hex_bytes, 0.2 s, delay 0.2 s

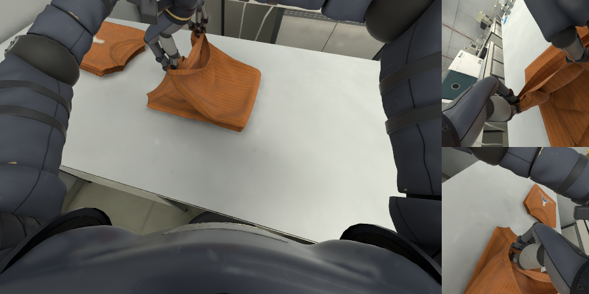R -132 298 395, 9 100 -4, -91 10 41, 0, tips 15 38 125, 22 51 126, 3 50 125, -12 46 122, -28 48 109. L -76 297 580, 13 95 28, -99 10 14, 0, tips 13 -42 124, 21 -50 126, 5 -51 126, -13 -47 122, -28 -49 109. Base. Head 3 62. Camera 448, 0 88 47, 100 0 0

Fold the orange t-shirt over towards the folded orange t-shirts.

8118D38CB81C7F87E4FFF80080080080080080080080080080080080080080080081C8D38C68337F580AFFF800800800800800800800800800800800800800800800800800800800800
